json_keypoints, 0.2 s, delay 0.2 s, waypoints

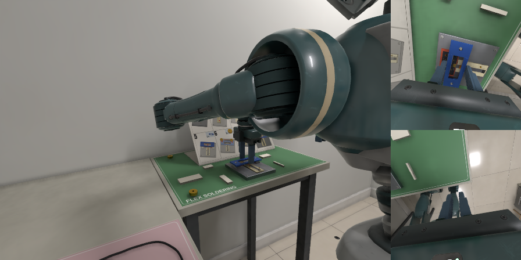R 308 -172 957, -1 0 -100, 17 -99 0, 15. L 383 97 890, 0 0 -100, -99 -16 0, 43. Base. Camera -232 440 1161, 95 -22 -21, -24 -97 -6
{"right": {"points": [308.6, -171.4, 1076.5, 304.8, -154.2, 956.5, 311.0, -189.1, 956.6]}, "left": {"points": [382.7, 97.1, 1009.9, 351.5, 91.9, 889.9, 414.1, 101.9, 890.0]}, "base": [0.0, 0.0, 0.000]}

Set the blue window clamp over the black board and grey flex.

{"right": {"points": [310.2, -171.4, 1076.5, 304.9, -154.1, 956.6, 310.8, -189.2, 956.5]}, "left": {"points": [382.6, 97.1, 1002.9, 352.8, 92.1, 882.9, 412.7, 101.7, 883.0]}, "base": [0.1, 0.1, -0.001]}
